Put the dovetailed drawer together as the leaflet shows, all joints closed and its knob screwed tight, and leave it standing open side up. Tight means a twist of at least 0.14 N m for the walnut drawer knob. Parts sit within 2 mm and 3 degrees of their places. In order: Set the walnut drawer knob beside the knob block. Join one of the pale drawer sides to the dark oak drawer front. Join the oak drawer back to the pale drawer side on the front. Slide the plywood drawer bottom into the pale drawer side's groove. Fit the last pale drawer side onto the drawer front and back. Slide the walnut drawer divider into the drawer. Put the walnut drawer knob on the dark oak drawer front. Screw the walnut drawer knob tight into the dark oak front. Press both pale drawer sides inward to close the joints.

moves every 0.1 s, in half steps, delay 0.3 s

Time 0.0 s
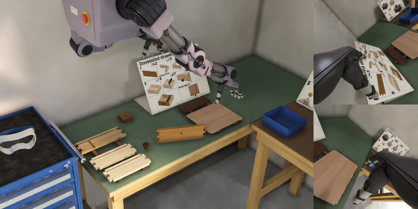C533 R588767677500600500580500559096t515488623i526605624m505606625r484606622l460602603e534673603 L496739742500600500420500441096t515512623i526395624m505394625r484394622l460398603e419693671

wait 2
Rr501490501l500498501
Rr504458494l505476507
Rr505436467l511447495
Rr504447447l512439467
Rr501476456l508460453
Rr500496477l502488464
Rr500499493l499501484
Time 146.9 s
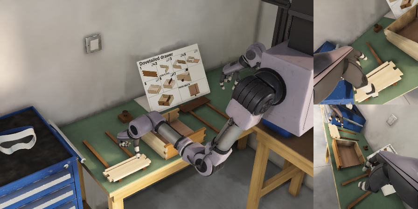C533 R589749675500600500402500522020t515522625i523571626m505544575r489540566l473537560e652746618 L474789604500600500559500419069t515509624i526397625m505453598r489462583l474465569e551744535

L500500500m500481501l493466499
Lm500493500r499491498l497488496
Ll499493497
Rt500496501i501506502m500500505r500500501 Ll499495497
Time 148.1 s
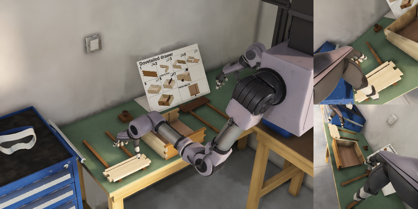C533 R589749675500600500402500522092t515491624i526602626m505594626r486585623l466578611e652746618 L474789604500600500559500419096t515512623i526396625m505394625r484393622l461401605e551744535

Rt500499500 L500502500t500496501i500501500m500501500r500501500l500499500
Rm500501500l499505497 L500510500i500503501m500504500r500505500
L500522500t500492502m500501500
L500544500t500499500i500498499r500501500
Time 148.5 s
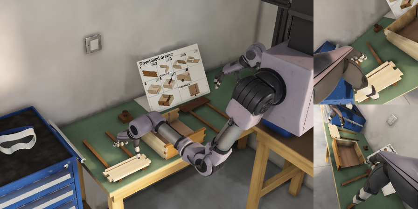C533 R589749675500600500402500522096t515487623i526604625m505606625r484606622l462596606e652746618 L474789604500600500559500419096t515511623i526397625m505394625r484394622l461401605e551744535

Rl499505498 L500562500i500499499m500502500r500501500
L501572499t500496501m500502500l500501500
Rl499504498 L500568500t500501500m500503500
L500558500
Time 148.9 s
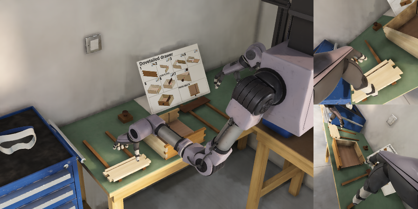C533 R589749675500600500402500522096t515488623i526604625m505606625r484606622l461598605e652746618 L474797604501600500559499419094t515507624i525401626m505396625r484397622l461401605e551744535

Rl500501499 L500544500t500501500i501494499r500501500l502509504
L500532500t500496500i500498499m500503500r500504500l503516505
L500520500m500505500r500505500l503516504
L500512500i500503500r500505500l502509501
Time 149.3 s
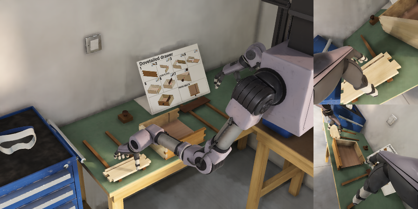C533 R589749675500600500402500522096t515488623i526604625m505606625r484606622l460602603e652746618 L474809604501600500559499419092t515507624i525402627m505399625r484399622l461403605e551744537

Lt500497500i500504500m500505500r500505500l501504500
Lt500496500m500505500r500505500l501504500
Li500503500m500505500r500505500l501505500
Lt500497500i500503500m500505500r500505500l501505500
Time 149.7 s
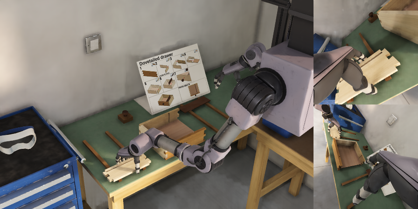C533 R589749675500600500402500522096t515488623i526604625m505606625r484606622l461599605e652746618 L474812604500600500559500419084t515502625i525403626m505404625r485404622l465419609e550743538

Lt500502500m500500499r500500501l501505500
Lt500501500i500503500m500499500r500499500l501505500
Li500503500l501505500
Ll501505500
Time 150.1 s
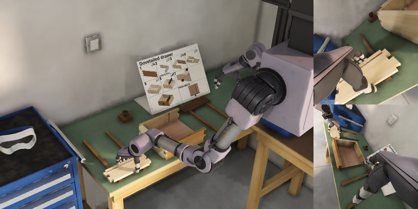C533 R589749675500600500402500522096t515488623i526604625m505606625r484606622l461599605e652746618 L474812604500600500559500419078t515500625i525406626m505408625r485408622l466424609e550743538

Lt500488501i500504500m500504500r500501500l497487501
Lt501470499i499512500m500509499r500504500l496482500
Lt502454495i498521500m500513499r500506500l497485499
Lt503455494i498523500m500514499r500507500
